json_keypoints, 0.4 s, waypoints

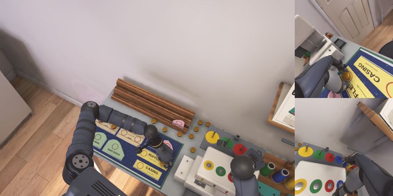R 599 -146 1108, 0 0 -100, 100 0 0, 96, tips 15 -12 123, 21 106 124, 4 106 125, -13 107 122, -28 104 102. L 434 128 783, 0 -4 -100, -14 99 -4, 24, tips 15 -26 124, 24 -65 126, 7 -65 125, -10 -42 56, -22 -42 51. Camera 115 -188 2085, 32 45 -83, 80 -60 -2
{"right": {"points": [599.2, -146.5, 1227.8, 541.2, -146.5, 1107.8, 657.2, -146.5, 1107.8], "thumb": [15.0, -12.0, 123.1], "index": [21.1, 105.6, 124.2], "middle": [4.0, 106.3, 125.3], "ring": [-12.5, 106.7, 121.6], "little": [-28.1, 104.3, 102.2]}, "left": {"points": [433.6, 132.1, 902.6, 431.0, 149.6, 781.8, 437.3, 105.7, 783.5], "thumb": [14.7, -25.6, 124.3], "index": [24.0, -65.1, 125.6], "middle": [6.6, -65.0, 125.3], "ring": [-9.7, -41.8, 56.3], "little": [-21.7, -41.7, 50.6]}}

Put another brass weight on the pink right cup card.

{"right": {"points": [599.4, -146.6, 1227.7, 541.4, -146.6, 1107.7, 657.4, -146.6, 1107.6]}, "left": {"points": [434.0, 132.4, 902.7, 430.9, 152.7, 781.8, 438.0, 103.2, 783.7], "thumb": [14.7, -23.4, 123.4], "index": [24.0, -69.8, 125.4], "middle": [6.7, -69.8, 124.8], "ring": [-9.7, -39.8, 59.3], "little": [-21.0, -40.9, 51.1]}}
